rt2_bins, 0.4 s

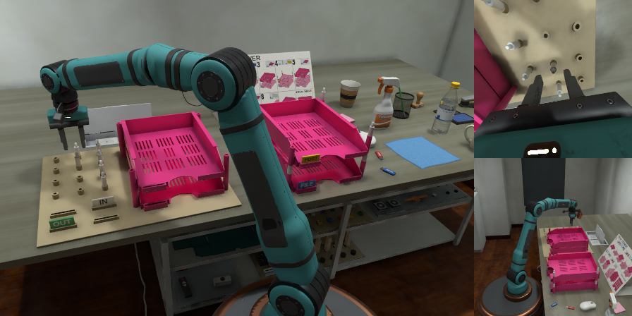R 707 449 103, -1 -1 -100, 14 99 -1, 42. Camera -483 514 734, 75 -41 -52, -46 -89 4

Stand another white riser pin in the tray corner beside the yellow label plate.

0 127 129 126 128 128 128 158
